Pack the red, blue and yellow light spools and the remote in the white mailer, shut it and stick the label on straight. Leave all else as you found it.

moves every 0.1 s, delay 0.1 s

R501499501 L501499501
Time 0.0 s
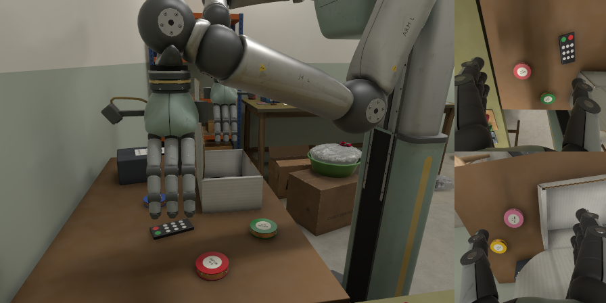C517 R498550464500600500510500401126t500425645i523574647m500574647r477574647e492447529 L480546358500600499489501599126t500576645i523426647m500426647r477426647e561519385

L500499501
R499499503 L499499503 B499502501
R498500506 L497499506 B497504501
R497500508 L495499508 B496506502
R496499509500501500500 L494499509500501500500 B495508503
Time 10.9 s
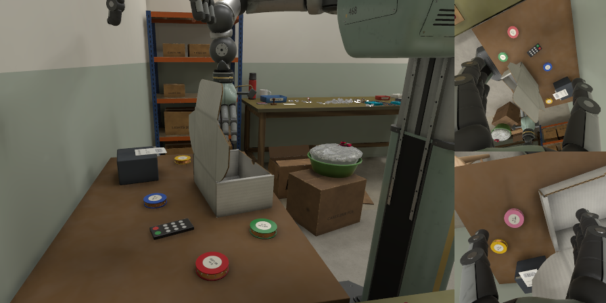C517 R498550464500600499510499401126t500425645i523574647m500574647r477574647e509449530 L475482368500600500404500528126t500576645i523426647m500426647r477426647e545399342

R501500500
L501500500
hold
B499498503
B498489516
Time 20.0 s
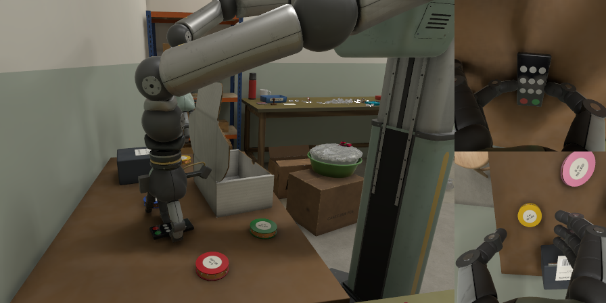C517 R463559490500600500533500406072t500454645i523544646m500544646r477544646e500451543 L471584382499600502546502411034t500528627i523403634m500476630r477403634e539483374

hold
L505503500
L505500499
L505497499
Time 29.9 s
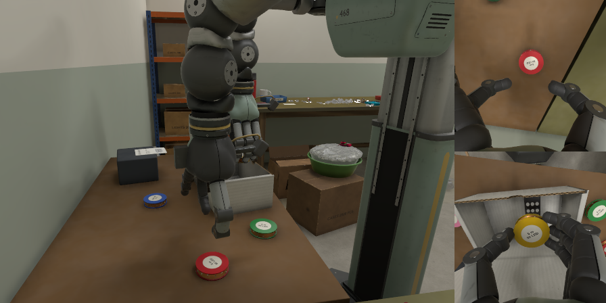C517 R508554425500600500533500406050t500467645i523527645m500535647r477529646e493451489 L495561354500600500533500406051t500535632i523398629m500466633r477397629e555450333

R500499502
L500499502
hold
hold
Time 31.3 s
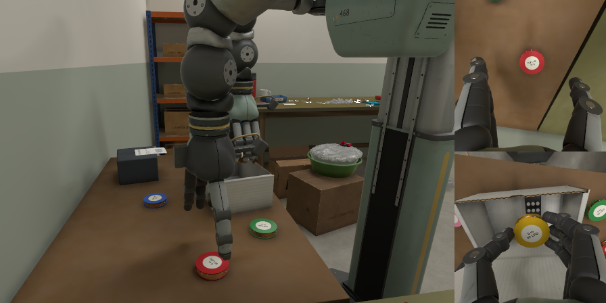C517 R508553426500600500533500406050t500467645i523527646m500535647r477529646e493451489 L495561354500600500533500406126t500574646i523426648m500426646r477426648e555450333

R500505501 L501500501t500496499i500503498m500505500r500503498
R497514501 L501502501t500492500i500506498m500509500r500507498
R496525501 L501504501t500490500i500509498m500511500r500510498
R497535501 L501506500t500490500i500507498m500510500r500507498
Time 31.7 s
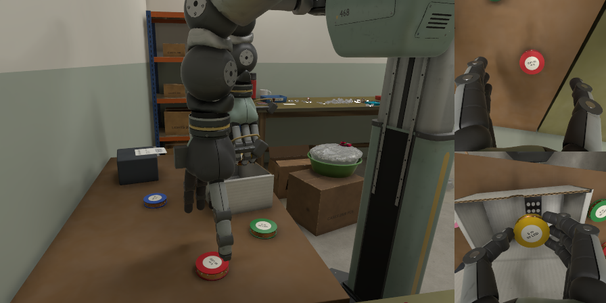C517 R507560426500600500533500406050t500467645i523527646m500535647r477529646e493455489 L495562354500600500533500406115t500568645i523434648m500435647r477435648e554450334

R500536501 L502508500t500492500i500507499m500510500r500507499
R501528501e503515495 L502509500t500493500i500509500m500511500r500508500
R501522501 L502510500t500494500i500510500m500511500r500510500
R501515500 L501511500t500494500i500511500m500511500r500511500e496507505
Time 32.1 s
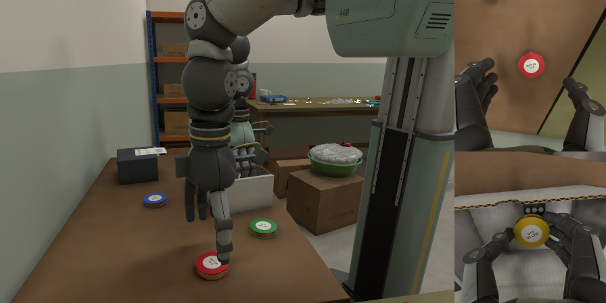C517 R506572426500600500533500406050t500467645i523527646m500535647r477529646e495463486 L495566353500600500533500406096t500560646i523443647m500446647r477443647e554453334

R501509501t500505499m500494499r500498499 L501512500t500493499i500511500m500505500r500511500e494507506
Rt500499500m500499500r500499500 L501512500t500493499i500509500m500505500r500504500
R500500501i500501500m500501500r500501500 L502511501t500492500i500504500m500504500r500504500
L502511500t500492500i500503500r500504500
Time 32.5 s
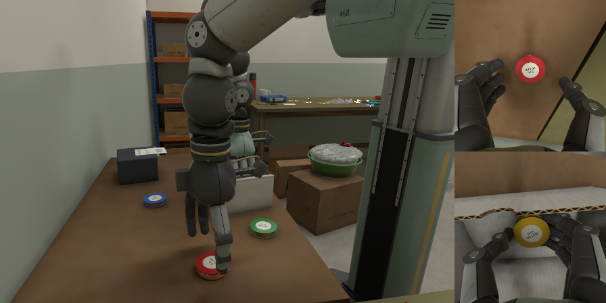C517 R506576426500600500533500406052t500466645i523527646m500536647r477529646e495465486 L495571353500600500533500406080t500552645i523455647m500454647r477453647e553456335

R501499501t500499500i500502500m500501500r500501500 L501509500t500499500r500503500
Ri500502500m500501500r500502500 L501508501i500501500r500501500
Rt500495500i500506500m500505500r500506500 L500507501t500499500r500501500
Rt500492500i500512500m500508500r500510500 L501506501t500499500r500500499
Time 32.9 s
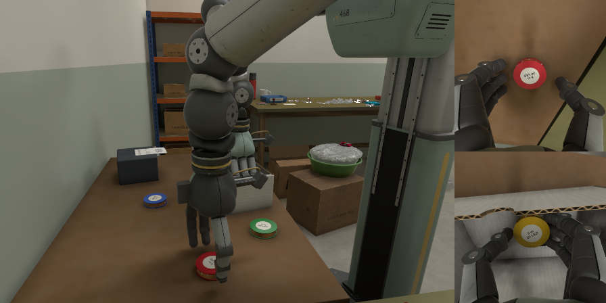C517 R506576426500600500533500406056t500464645i523530646m500538647r477532646e495465486 L495576353500600500533500406075t500549645i523457647m500457647r477456647e552459336

Rt500492500i500512500r500510500 L501504501t500494500i500503500m500503500r500503500
Rt500494500i500509500 L501504501t500498500i500501500m500501500r500501500
Rm500500499 L501504501
L501503501t500499500i500499500m500499500
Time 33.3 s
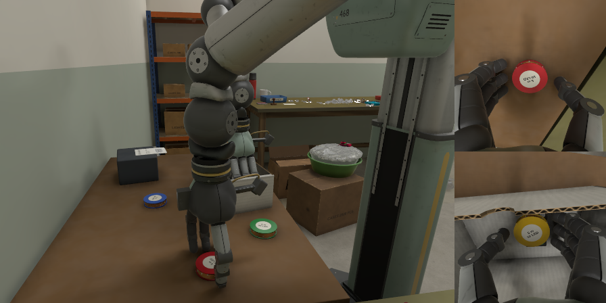C517 R506576426500600500533500406069t500457645i523541646m500545647r477541646e495465486 L495578353500600500533500406070t500546645i523458647m500458647r477458647e552460337

Rm500498500 L501502501
Rm500499500
hold
Li500501500m500502500r500502500
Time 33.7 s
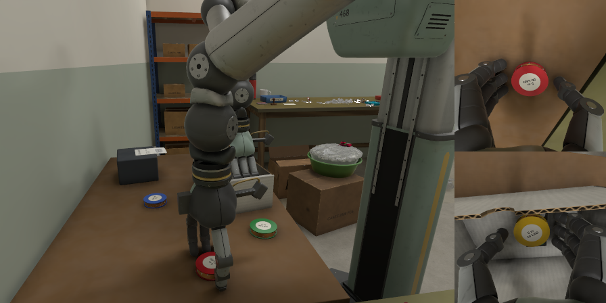C517 R506576426500600500533500406069t500456645i523542646m500543647r477542646e495465486 L495579353500600500533500406070t500546645i523457647m500458647r477458647e552461337

Lt500496500i500505500m500505500r500505500
Lt500492500i500508500m500509500r500509500
Lt500489500i500511500m500511500r500511500
Lt500488500i500511500m500510500r500510500
Lt500494500i500505500m500505500r500505500
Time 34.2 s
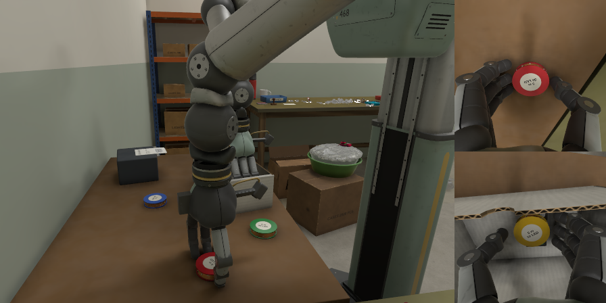C517 R506576426500600500533500406069t500456645i523542646m500543647r477542646e495465486 L495579353500600500533500406052t500537646i523469647m500467647r477470647e552461337

Lt500499500i500500499m500501500r500500499
Lt500496499i500501499m500504499r500501500
Lt500491498i500503499m500507498r500503499
Lt500489497i500505499m500508498r500504499
hold
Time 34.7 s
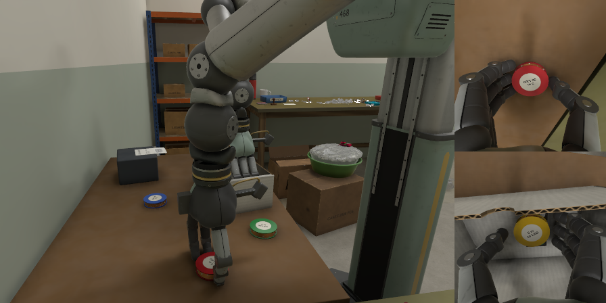C517 R506576426500600500533500406069t500456645i523542646m500543647r477542646e495465486 L495579353500600500533500406051t500535645i523472646m500466647r477472646e552461337

Lt500489498i500504500m500512499r500504500
Lm500513498
Lr500505499
hold
hold
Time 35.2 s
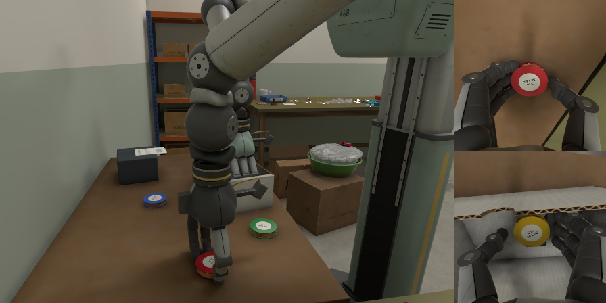C517 R506576426500600500533500406069t500456645i523542646m500543647r477542646e495465486 L495579353500600500533500406050t500534645i523474646m500466647r477472646e552461337

R501489501t500498500i500503500m500502500r500503500
R501476501
R500462501t500498500
R501452502500499501500
